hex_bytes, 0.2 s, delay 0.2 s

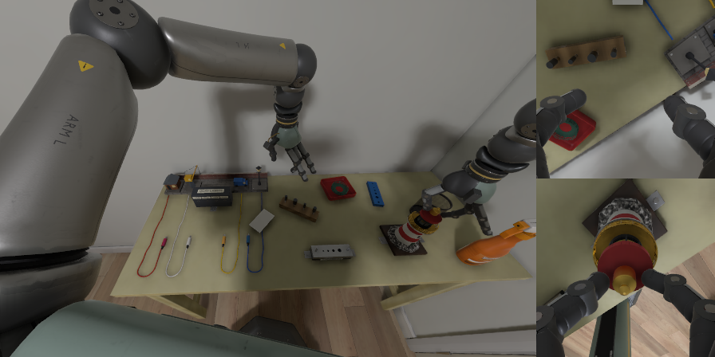R 495 442 295, 0 100 0, 84 0 -54, 26, tips 0 -23 145, 23 100 132, 0 21 146, -23 103 129. L 51 401 459, 0 100 0, -74 0 67, 65, tips 0 42 145, 23 -102 129, 0 -41 147, -23 -102 129. Base. Head 10 46. Camera 640, 0 72 69, 100 0 0

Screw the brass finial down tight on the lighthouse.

801804800809802344DDF8008508008008008008007BF8018008008008008008008008008007A4800800800800800800800800800800800800800800800800800
